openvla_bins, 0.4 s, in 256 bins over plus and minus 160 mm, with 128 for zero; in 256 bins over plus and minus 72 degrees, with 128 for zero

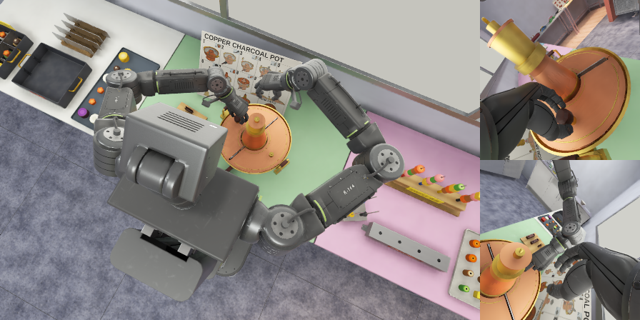R 90 -211 939, -2 23 97, -93 -35 7, 30, tips 13 18 105, 20 61 105, 6 60 105, -9 34 55, -18 33 50. L -9 -164 1118, -1 26 97, -83 -54 14, 29, tips 13 -18 105, 20 -60 106, 5 -60 105, -8 -35 48, -18 -35 44. Base. Camera 1228, 0 -26 -96

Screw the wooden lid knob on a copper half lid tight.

127 128 128 128 128 128 96 128 128 128 128 128 128 128 128 128 128 128 128 128 128 128 128 128 128 127 108 57 99 128 127 128 128 128 128 128 128 128 128 128 130 128 129 130 128 128 128
